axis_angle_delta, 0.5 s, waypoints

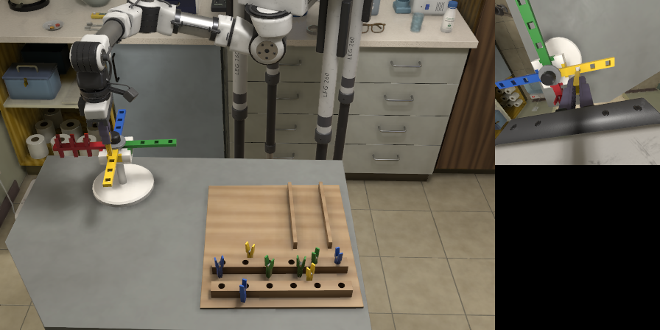R 741 -209 231, -1 0 -100, 86 51 -1, 8. Base. Camera 1532 569 1030, -69 -34 -64, -44 90 0

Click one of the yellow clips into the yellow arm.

position: 0.1 0.0 -2.1; rotation: -0.02 0.01 -1.00 0.5; gripper: 0.5
base: 0.0 0.0 0.0
